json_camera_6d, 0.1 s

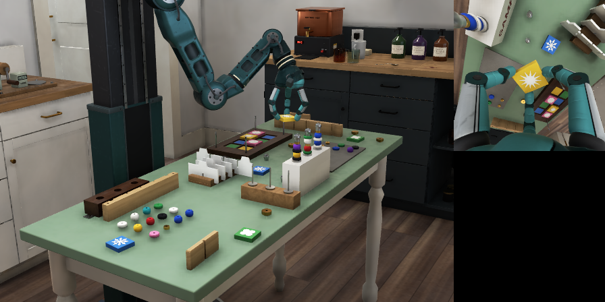R 195 -117 1873, -4 96 27, -82 -19 55, 54, tips 0 -36 152, 29 17 152, -31 18 152. Base. Camera 644, -2 -95 -30
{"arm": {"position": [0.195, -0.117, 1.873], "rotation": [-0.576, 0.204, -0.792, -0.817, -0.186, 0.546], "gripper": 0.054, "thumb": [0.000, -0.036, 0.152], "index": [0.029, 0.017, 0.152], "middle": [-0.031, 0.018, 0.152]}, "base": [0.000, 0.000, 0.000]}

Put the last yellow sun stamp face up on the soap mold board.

{"arm": {"position": [0.172, -0.111, 1.939], "rotation": [-0.449, 0.227, -0.864, -0.893, -0.155, 0.423], "gripper": 0.039, "thumb": [0.000, -0.027, 0.150], "index": [0.021, 0.012, 0.149], "middle": [-0.022, 0.009, 0.149]}, "base": [0.000, 0.000, 0.000]}
